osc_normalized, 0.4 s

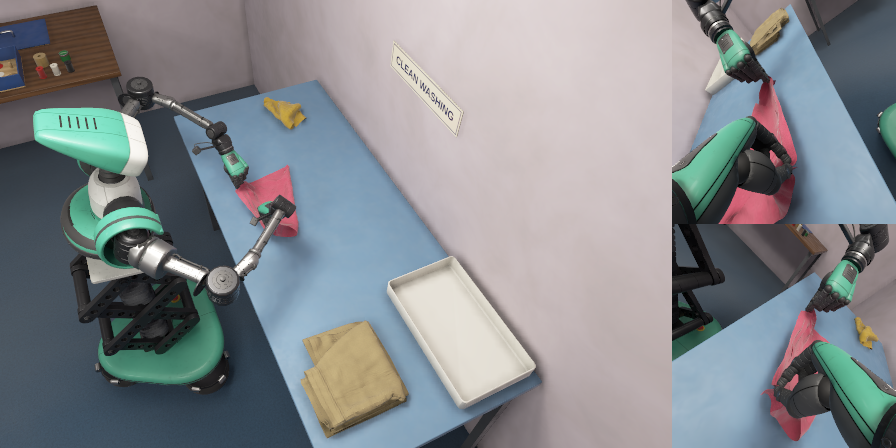R 489 -136 889, 0 -1 -100, -18 98 -1, 0, tips 16 42 122, 16 55 124, 6 45 62, -10 43 56, -22 42 51. L 448 105 889, 0 0 -100, -26 96 0, 0, tips 13 -42 122, 17 -54 124, 6 -45 63, -10 -43 56, -22 -41 51. Base. Camera 190 -1274 2320, 28 57 -77, 91 -42 2

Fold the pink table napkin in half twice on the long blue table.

[-0.005, 0.001, 0.313, 0.013, -0.005, -0.172, 1.00, 0.000, 0.000, 0.000, 0.000, 0.000, 0.000, 0.000, 0.000, 0.000, 0.000, 0.000, 0.000, 0.000, 0.000, 0.000, 0.047, 0.051, 0.320, -0.004, -0.007, -0.049, 1.00, 0.000, 0.000, 0.000, 0.000, 0.000, 0.000, 0.000, 0.000, 0.000, 0.000, 0.000, 0.000, 0.000, 0.000, 0.000, 0.000, 0.000, 0.000]
